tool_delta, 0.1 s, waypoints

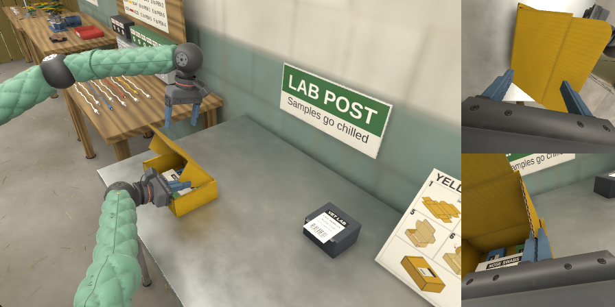R -149 674 770, 81 24 54, 55 3 -84, 2. L -167 526 900, -19 97 -16, -77 -25 -59, 85. Base. Camera 787, -1 59 81, 100 1 0

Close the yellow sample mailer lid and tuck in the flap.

R500501501499498500498 L506515514499499501500 B499500500
